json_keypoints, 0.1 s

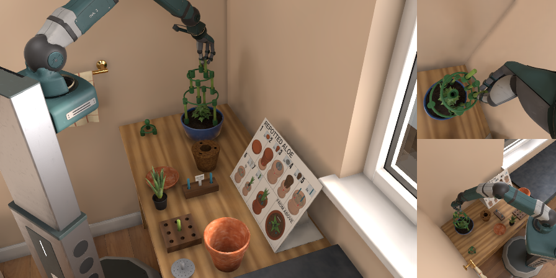R 734 -77 387, -14 -1 -99, 99 -9 -14, 7, tips 16 34 124, 21 55 125, 4 56 126. Base. Camera -568 -1023 1164, 65 47 -60, 57 -82 -3
{"arm": {"points": [750.6, -75.7, 505.9, 720.9, -75.8, 388.9, 747.4, -78.3, 385.3], "thumb": [15.9, 33.7, 124.4], "index": [21.2, 55.2, 125.2], "middle": [3.5, 56.2, 125.7]}, "base": [0.0, 0.0, 0.000]}

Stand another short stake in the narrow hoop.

{"arm": {"points": [747.6, -77.4, 528.5, 709.2, -76.7, 412.6, 753.3, -80.8, 406.6], "thumb": [15.9, 25.7, 124.4], "index": [21.3, 66.3, 125.3], "middle": [3.5, 66.8, 125.7]}}
